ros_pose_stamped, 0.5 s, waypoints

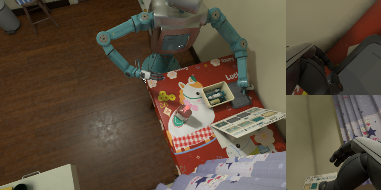R 452 -176 976, 7 98 -17, 73 6 68, 49, tips 15 15 124, 21 78 125, 4 78 125. L 538 569 672, 0 5 -100, 7 -100 -5, 2, tips 18 -36 105, 19 -63 108, 6 -44 65. Base. Camera 1013 -406 2061, -37 8 -93, 14 99 3
right_pose: {position: {x: 0.4521, y: -0.1761, z: 0.9755}, orientation: {x: -0.329, y: -0.691, z: -0.600, w: 0.232}}
right_gripper: {position: 0.0485}
right_thumb: {thumb_x: 0.0150, thumb_y: 0.0148, thumb_z: 0.1239}
right_index: {index_x: 0.0207, index_y: 0.0782, index_z: 0.1252}
right_middle: {middle_x: 0.0040, middle_y: 0.0785, middle_z: 0.1253}
left_pose: {position: {x: 0.5382, y: 0.5689, z: 0.6716}, orientation: {x: -0.999, y: -0.036, z: 0.001, w: 0.027}}
left_gripper: {position: 0.0021}
left_thumb: {thumb_x: 0.0180, thumb_y: -0.0361, thumb_z: 0.1046}
left_index: {index_x: 0.0186, index_y: -0.0626, index_z: 0.1075}
left_middle: {middle_x: 0.0062, middle_y: -0.0439, middle_z: 0.0647}
base: {forward: 0.0000, left: 0.0000, turn_left: 0.000}

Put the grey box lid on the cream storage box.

right_pose: {position: {x: 0.4525, y: -0.1758, z: 0.9759}, orientation: {x: -0.329, y: -0.691, z: -0.600, w: 0.232}}
right_gripper: {position: 0.0487}
right_thumb: {thumb_x: 0.0152, thumb_y: 0.0140, thumb_z: 0.1241}
right_index: {index_x: 0.0203, index_y: 0.0783, index_z: 0.1252}
left_pose: {position: {x: 0.5378, y: 0.5911, z: 0.7091}, orientation: {x: -0.999, y: -0.037, z: 0.001, w: 0.026}}
left_gripper: {position: 0.0000}
left_thumb: {thumb_x: 0.0199, thumb_y: -0.0491, thumb_z: 0.0969}
left_index: {index_x: 0.0218, index_y: -0.0464, index_z: 0.0978}
left_middle: {middle_x: 0.0062, middle_y: -0.0444, middle_z: 0.0628}
base: {forward: 0.0001, left: -0.0001, turn_left: 0.000}
